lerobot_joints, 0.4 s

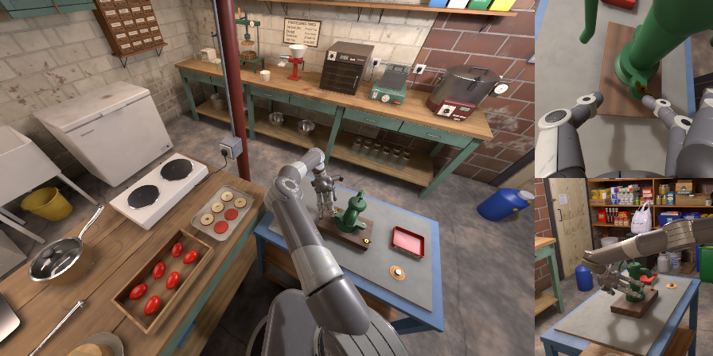R joints -37 89 -65 61 12 92 153, 673 -38 926, -28 -52 -81, -95 24 17, 66, tips 0 -48 176, 30 125 157, 0 42 177, -30 124 158. Torso joints 903. Base. Camera 17 174 1771, 66 14 -74, 21 -98 0
{"j1.pos": -37.0, "j2.pos": 88.7, "j3.pos": -65.3, "j4.pos": 61.2, "j5.pos": 12.2, "j6.pos": 92.2, "j7.pos": 153.4, "grip.pos": 44, "thumb_x.pos": 0.0, "thumb_y.pos": -47.6, "thumb_z.pos": 176.2, "index_x.pos": 30.3, "index_y.pos": 124.6, "index_z.pos": 157.0, "middle_x.pos": 0.0, "middle_y.pos": 42.1, "middle_z.pos": 177.4, "ring_x.pos": -30.3, "ring_y.pos": 123.5, "ring_z.pos": 158.1, "t1.pos": 902.8, "forward.pos": 0.0, "left.pos": 0.0, "turn_left.pos": 0.0}

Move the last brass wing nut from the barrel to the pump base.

{"j1.pos": -38.1, "j2.pos": 87.9, "j3.pos": -66.0, "j4.pos": 67.9, "j5.pos": 14.9, "j6.pos": 87.7, "j7.pos": 151.1, "grip.pos": 46, "thumb_x.pos": 0.0, "thumb_y.pos": -47.9, "thumb_z.pos": 176.2, "index_x.pos": 30.3, "index_y.pos": 124.6, "index_z.pos": 157.0, "middle_x.pos": 0.0, "middle_y.pos": 45.6, "middle_z.pos": 178.0, "ring_x.pos": -30.3, "ring_y.pos": 125.2, "ring_z.pos": 156.9, "t1.pos": 901.3, "forward.pos": -0.1, "left.pos": 0.0, "turn_left.pos": 0.0}
